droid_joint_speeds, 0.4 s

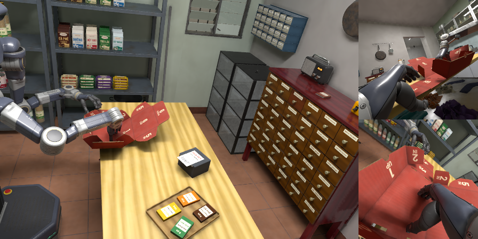R joints 22 68 -74 56 95 -70 -61, 567 -44 836, 1 0 -100, 5 100 0, 84, tips 15 -4 124, 21 96 125, 4 95 124, -13 97 121, -28 98 106. L joints 90 11 -58 85 98 -77 -71, 465 237 845, 43 -68 -59, -61 25 -75, 65, tips 15 -7 124, 21 -87 125, 4 -87 125, -13 -88 122, -28 -89 109. Torso joints 530. Base. Camera 506 -1276 1727, 28 81 -51, 96 -24 15

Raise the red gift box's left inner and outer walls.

[0.00, 0.00, 0.00, 0.00, 0.00, 0.00, 0.00, 0.13, 0.000, 0.000, 0.000, 0.000, 0.000, 0.000, 0.000, 0.000, 0.000, 0.000, 0.000, 0.000, 0.000, 0.000, 0.000, 0.00, -0.01, 0.01, -0.02, 0.01, 0.00, -0.03, 0.32, 0.000, 0.000, 0.000, 0.000, 0.000, 0.000, 0.000, 0.000, 0.000, 0.000, 0.000, 0.000, 0.000, 0.000, 0.000, 0.000, 0.000, 0.000, 0.000]
